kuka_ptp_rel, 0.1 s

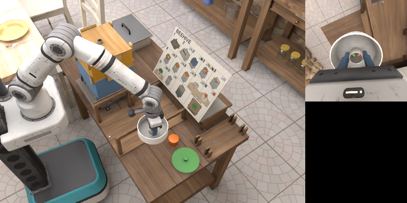R joints 39 36 95 0 49 -32, 503 -360 230, 0 -1 -100, 12 99 -1, 43. Torso joints 520. Base. Camera 226 -966 1288, 25 56 -79, 91 -42 0

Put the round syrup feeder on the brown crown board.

PTP_REL {A1 -1.31, A2 -2.53, A3 1.45, A4 -0.02, A5 1.09, A6 1.32}
GRIP(32.1)
